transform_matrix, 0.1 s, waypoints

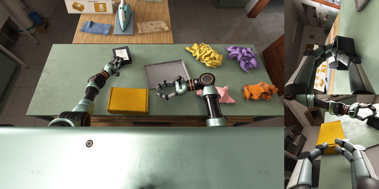R 406 -93 1006, -2 91 -41, 99 -4 -14, 16, tips 0 -17 146, 12 16 146, -12 16 147. L 670 144 947, 83 -54 -14, -21 -6 -98, 0, tips 0 7 145, 12 -5 146, -12 -5 146. Base. Head 0 66. Camera 113 0 1627, 41 0 -91, 0 -100 0
right matrix: 0.147 0.989 -0.022 0.406 0.404 -0.039 0.914 -0.093 0.903 -0.143 -0.405 1.006; gripper: 0.016; thumb: 0.000 -0.017 0.146; index: 0.012 0.016 0.146; middle: -0.012 0.016 0.147
left matrix: -0.517 -0.205 0.831 0.670 -0.841 -0.056 -0.538 0.144 0.157 -0.977 -0.144 0.947; gripper: 0.000; thumb: 0.000 0.007 0.145; index: 0.012 -0.005 0.146; middle: -0.012 -0.005 0.146
base: 0.000 0.000 0.000
head: 0.002 1.150

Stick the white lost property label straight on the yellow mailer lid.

right matrix: 0.147 0.989 -0.022 0.407 0.403 -0.039 0.914 -0.094 0.903 -0.143 -0.405 1.006; middle: -0.012 0.016 0.146
left matrix: -0.521 -0.205 0.829 0.690 -0.838 -0.061 -0.542 0.145 0.161 -0.977 -0.140 0.997; thumb: 0.000 0.000 0.142; index: 0.012 0.000 0.143; middle: -0.012 0.000 0.144
head: 0.004 1.150
